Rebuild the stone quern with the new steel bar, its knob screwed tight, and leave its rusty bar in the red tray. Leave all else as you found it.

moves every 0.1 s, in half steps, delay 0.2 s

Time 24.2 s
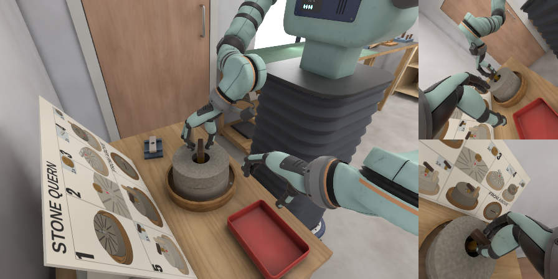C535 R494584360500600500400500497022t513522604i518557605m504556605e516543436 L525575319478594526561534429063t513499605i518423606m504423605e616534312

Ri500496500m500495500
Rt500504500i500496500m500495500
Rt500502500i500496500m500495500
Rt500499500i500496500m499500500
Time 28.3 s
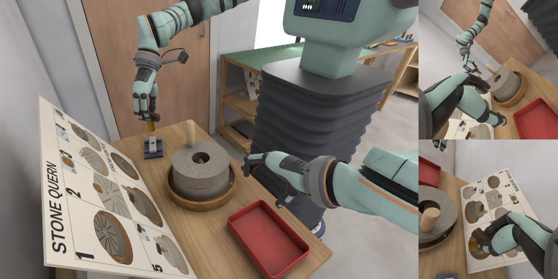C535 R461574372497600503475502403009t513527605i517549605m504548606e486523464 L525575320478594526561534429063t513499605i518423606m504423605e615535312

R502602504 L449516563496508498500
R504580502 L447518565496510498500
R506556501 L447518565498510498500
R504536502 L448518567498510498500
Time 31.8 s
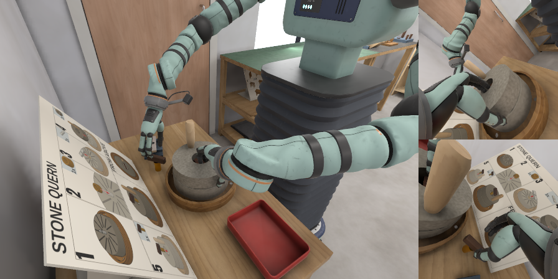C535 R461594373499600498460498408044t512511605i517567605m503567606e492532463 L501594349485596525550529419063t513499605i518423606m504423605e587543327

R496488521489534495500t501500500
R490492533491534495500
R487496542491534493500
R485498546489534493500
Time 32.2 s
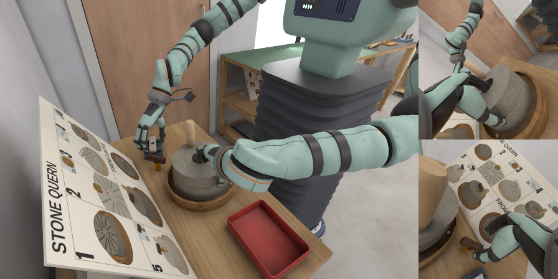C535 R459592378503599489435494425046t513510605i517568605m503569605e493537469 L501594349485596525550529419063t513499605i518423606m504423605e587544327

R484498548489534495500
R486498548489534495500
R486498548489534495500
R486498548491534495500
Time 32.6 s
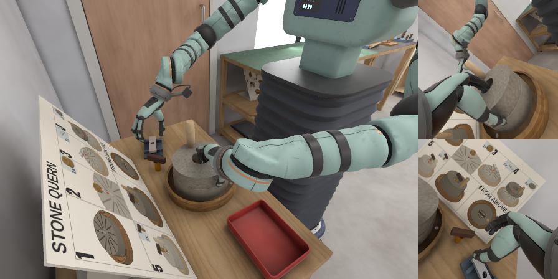C535 R456592388503598480417491445046t513510605i517568605m503569605e497542479 L501594349485596525550529419063t513499605i518423606m504423605e587544327

R485500546491532495500
R487510542491532495500e519516522
R490522533491532495500e522520511
R496532521491528495500e524524497
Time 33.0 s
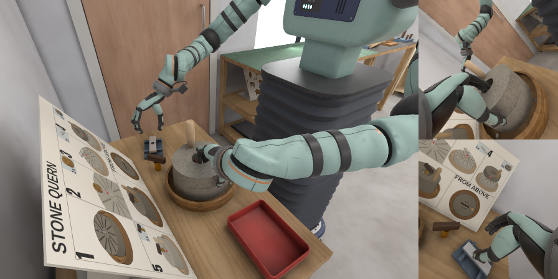C535 R452594397501596472405492469046t513510605i517568605m503569605e501546486 L501594349485596525550529419063t513499605i518423606m504423605e587543327

R501538508494520497500
R502524500498510498500
R502508500500504500500
hold
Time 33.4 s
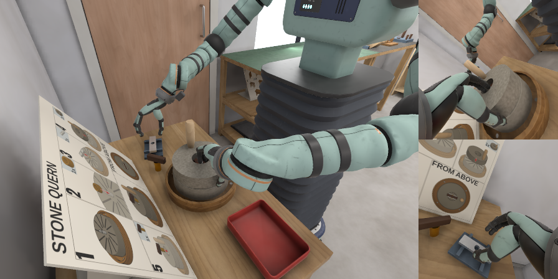C535 R452601399500595469402494481046t513510605i517568605m503569605e506550485 L501594349485596525550529419063t513499605i518423606m504423605e587544327

R502498502
hold
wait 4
R502496498
hold
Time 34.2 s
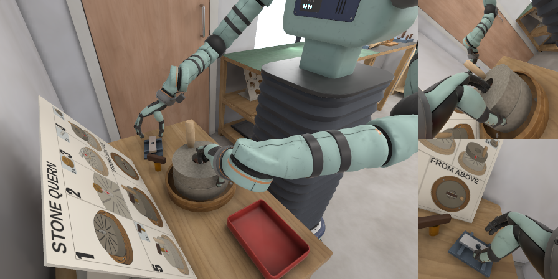C535 R452601399500595469402494481046t513510605i517568605m503569605e506551484 L501594349485596525550529419063t513499605i518423606m504423605e587544327

hold
hold
R502514500t500505500i501495500m500495500 L502504502t500497500i500503500m500505500
R500530500500498500500 L502512502
R500534500500496500500t500505500m500495500 Lm500505500
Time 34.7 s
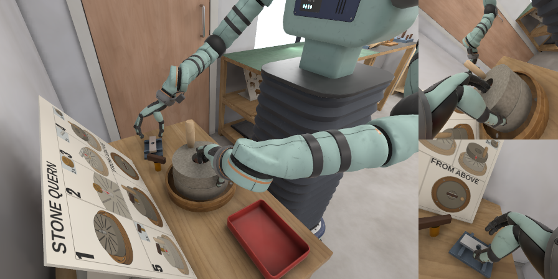C535 R452601398500595469402493481046t513510605i517568605m503569605e506551484 L501594349485596525550529419063t513498605i518423606m504423605e587544328

R500532498t500504500i500496500m500495500 L502500500t500497500i500503500m500499500
R500518500t500504500i500496500m500495500 Li500503500m500499500
Rt500504500i500496500m500495500 Lt500497500
Rt500504500i500496500m500494500 Li500503500
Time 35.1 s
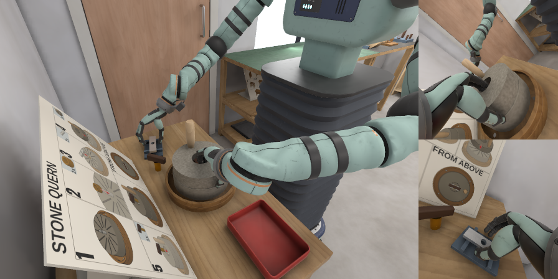C535 R451609398501595469402494480034t513516605i518562605m503562606e507552481 L501596349485596525550529419056t513495605i518427606m504426605e587544328

Rt500505500i500496500m500494500 Lt500497500i500498500
Rt500505500i500496501m500494500
Rt500505500i500496501m500494500
R502498500t500499500i500495500m500497500 Lt500496500i500503500m500502500
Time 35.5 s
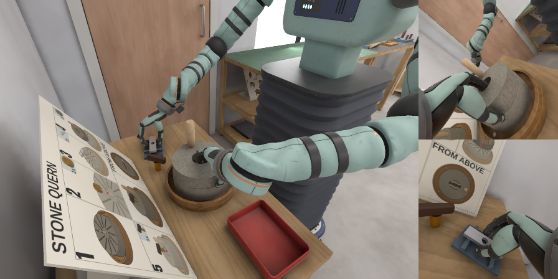C535 R451609398500595469402494480023t513520605i518557605m503555606e507552481 L501596349485596525550529419054t513493605i518427606m504425605e587544328

Ri500493499m500500499 Lt500483498i500512499m500507499
Ri500493499m500500499 Lt502471494i500520498m500512499
Rt500506499i500498499m500497499 L500494502t502468492i500521497m500513498
Rt500513497i499496498m500495499 L500482502t503466490i499523496m500515497
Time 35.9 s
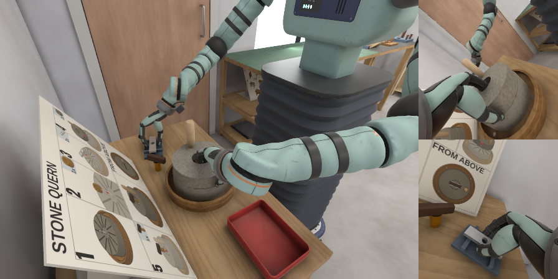C535 R451609398500595469402494480020t513520605i518552606m503553606e507552481 L501596349485596525550529419050t513490605i518428605m504426605e587544328

R502492502t501518495i499493497m500494498 L502470502
R502474502 L502456502t503465490
R502452502 L502448502i500521496
R497432506498498500500t501515496i500491497e478480519 L502444502
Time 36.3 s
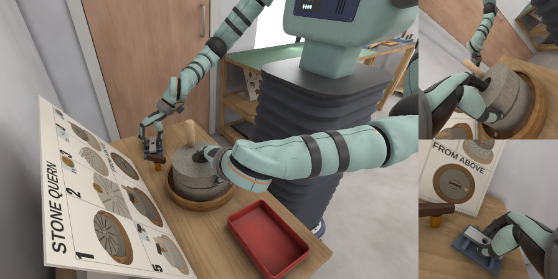C535 R451609398501595469402494480017t513522604i518552605m503552605e507551482 L501594349486596524551528418048t513491605i517430605m504429605e588543326

R488422514498494500500 L504438502
R463434529500484500500m501494497 L504452500
R439452544500472500500
R428464551500468500500
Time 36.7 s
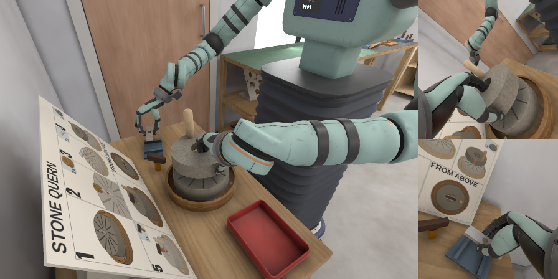C535 R449595400502595468403494476017t513522604i518552605m503552605e501545488 L501583349485596523551527418048t513491605i517430605m504429605e589540323

R426466553500470500500
R439470546500476500500
R458474533498484500500
R480482519498490500500
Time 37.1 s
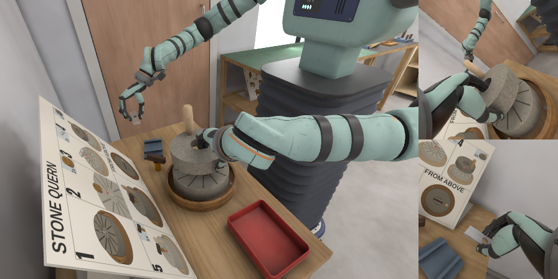C535 R432588411509595470412494453017t513522604i519552605m504552605e492532494 L501583349486596523551527418048t513491605i517430605m504429605e589540323

R495490509
R500494502
hold
hold
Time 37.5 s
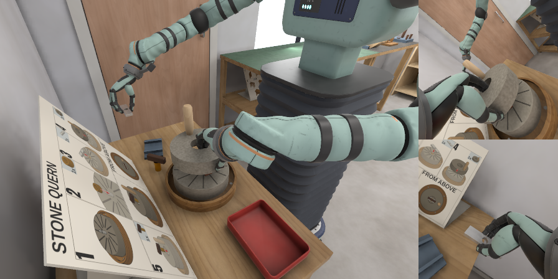C535 R429586414511595470414494450017t513522604i519552605m504552605e490529495 L501583348486596523551527418048t513491605i517430605m504429605e589540323

hold
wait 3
R506494501
hold
hold
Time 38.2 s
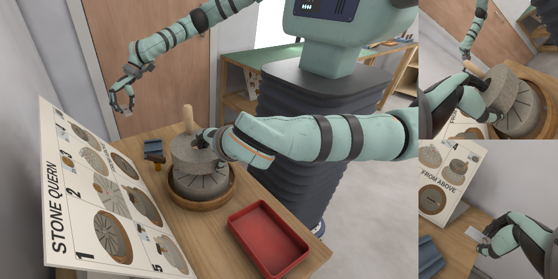C535 R429586414511595470414494450017t513522604i519552605m504552605e490529495 L501583349486596523551527418048t513491605i517430605m504429605e589540323

Rt502515496i499492497 L501488522504498503500
R504494502 L495488545504494503500
L492488565504490503500
L490488584504488503500
